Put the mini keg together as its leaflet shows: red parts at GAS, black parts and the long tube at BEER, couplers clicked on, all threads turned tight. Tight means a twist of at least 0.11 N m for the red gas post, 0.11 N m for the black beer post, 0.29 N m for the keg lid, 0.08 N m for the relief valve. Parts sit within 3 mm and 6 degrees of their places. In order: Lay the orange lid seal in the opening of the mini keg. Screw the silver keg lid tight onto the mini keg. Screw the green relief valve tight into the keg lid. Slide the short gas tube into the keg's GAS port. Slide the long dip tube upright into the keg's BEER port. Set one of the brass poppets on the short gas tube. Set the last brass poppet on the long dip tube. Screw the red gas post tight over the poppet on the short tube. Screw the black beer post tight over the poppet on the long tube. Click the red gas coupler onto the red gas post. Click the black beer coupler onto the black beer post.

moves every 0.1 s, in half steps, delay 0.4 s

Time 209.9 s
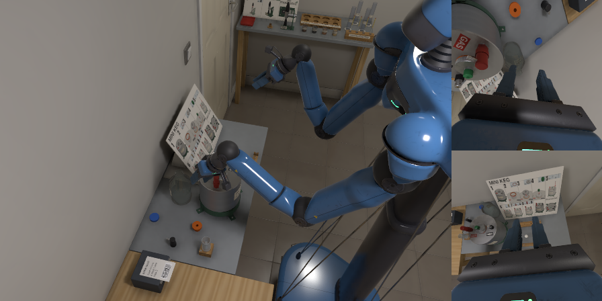C547 R537728558430571512517500599024e611753521 L480769459449584520415456470042e576749412

L460538460438576506500
L463540460439576495500
L467542462442574488500
L470540463451568484500
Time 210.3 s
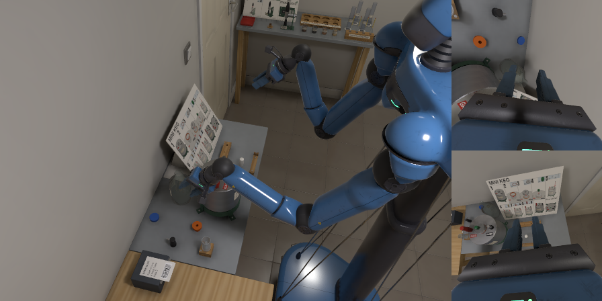C547 R537728558430571512517500599024e611753521 L470774450443580520431440540042e573749409

L474538465459560481500
L475532466467548482500
L480528473477538485500
L485520479486526491500
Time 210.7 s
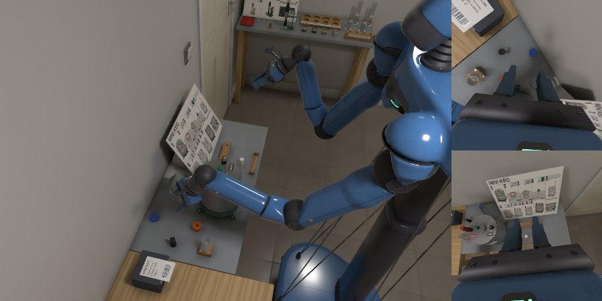C547 R537728558430571512517500599024e611753521 L462784441457590511469474591042e560741410

L491512487492514496500
L496504495496506498500
L499500498
hold
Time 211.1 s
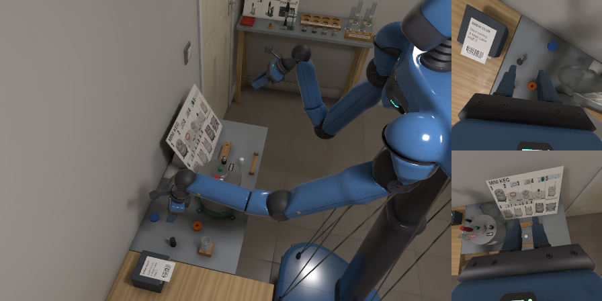C547 R537728558430571512517500599024e611753521 L457791435472596503500497600042e549731411

hold
R500500500
R500508500e502508499 L501506502e500506500
R500520500e500520500 L501520502e500520500
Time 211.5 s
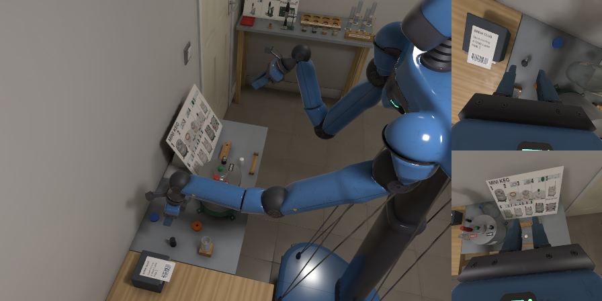C547 R537728558430571512517500599024e611753521 L456792433473596501505500600042e548730411

R500534500e500534500 L500534500e500534500
R500544500e503542498 L500544500e500540500
R500550500e508544494 L500550500e498538501
R500544500e505542496 L500544500e498538501
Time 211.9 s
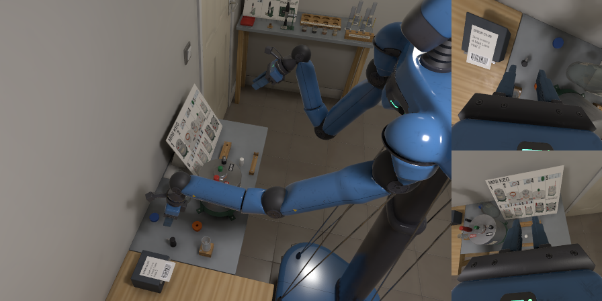C547 R537730558430571512517500599024e612755520 L456795433473596501505500600042e548732411

R502538499e500540500 L500538500e500538500
R502536499e498540501 L500536500e500540500
R502540499e500540500 L502540499e500540500
R500540500e500540500 L500538500e500540500
